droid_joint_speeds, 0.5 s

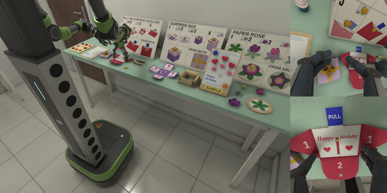R joints -20 17 60 42 -69 107, 502 20 825, -14 3 -99, -12 -99 -1, 113, tips 0 -66 145, 12 64 147, -12 64 146. L joints 12 2 85 63 -84 59, 550 166 904, 43 -31 -84, -12 -95 29, 35, tips 0 27 145, 12 -25 147, -12 -25 147. Torso joints 762. Base. Camera -461 -794 1446, 64 40 -65, 48 -87 -7

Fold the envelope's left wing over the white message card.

[0.03, -0.12, 0.37, -0.13, -0.11, 0.10, 0.31, 0.000, 0.026, 0.000, 0.000, -0.025, 0.000, 0.000, -0.024, 0.000, -0.12, 0.11, -0.13, -0.07, -0.06, 0.08, 0.72, 0.000, 0.000, 0.000, 0.000, 0.000, 0.000, 0.000, 0.000, 0.000, 0.000, 0.000, 0.000, 0.000]
